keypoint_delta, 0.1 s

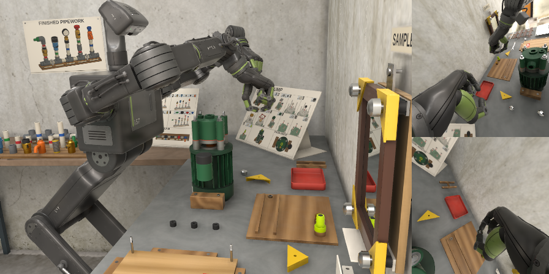R 153 216 1081, 5 99 -15, 96 -1 28, 3, tips 17 34 106, 19 58 108, 7 45 63, -10 42 56, -22 42 51. L 144 150 1369, -9 97 -24, -57 15 81, 8, tips 18 -30 106, 18 -64 108, 6 -44 74, -10 -40 66, -22 -39 60. Base. Camera 487, -1 25 97, 100 5 0

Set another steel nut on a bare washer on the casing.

R457484532492499494485499481t501505497i501494497m500500500r500500500l501499500 L500500500497501504502500497t500500500i500500500m500500500r500500500l500500500 B500500500
